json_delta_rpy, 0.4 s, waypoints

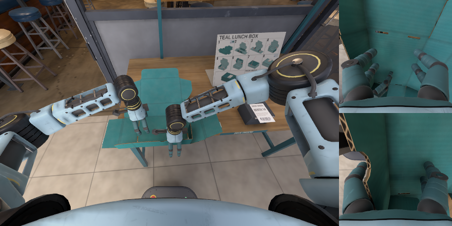R 362 -20 792, 3 0 -100, 100 7 3, 112, tips 19 -66 131, 19 66 131, -19 66 131, -19 -65 131. L 423 126 855, -2 -8 -100, 98 20 -3, 74, tips 19 45 130, 19 -46 130, -19 -46 131, -19 46 130. Base. Head 0 54. Camera 123 0 1358, 58 0 -81, 0 -100 0

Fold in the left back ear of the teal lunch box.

{"right": {"position": {"x": 0.3, "y": -0.5, "z": -5.8}, "rotation": {"roll": -0.3, "pitch": 1.8, "yaw": 0.0}, "thumb": {"thumb_x": -0.3, "thumb_y": -0.1, "thumb_z": -0.1}, "index": {"index_x": 0.0, "index_y": -2.0, "index_z": 2.0}, "middle": {"middle_x": 0.0, "middle_y": -2.9, "middle_z": 2.0}, "ring": {"ring_x": 0.0, "ring_y": 0.0, "ring_z": -0.2}}, "left": {"position": {"x": 16.8, "y": 67.1, "z": 33.6}, "rotation": {"roll": -15.9, "pitch": 11.6, "yaw": 29.6}, "grip": 0.39, "thumb": {"thumb_x": 0.0, "thumb_y": -8.1, "thumb_z": -8.5}, "index": {"index_x": 0.0, "index_y": 9.0, "index_z": -7.5}, "middle": {"middle_x": 0.0, "middle_y": 10.6, "middle_z": -7.9}, "ring": {"ring_x": 0.0, "ring_y": -9.9, "ring_z": -7.6}}}
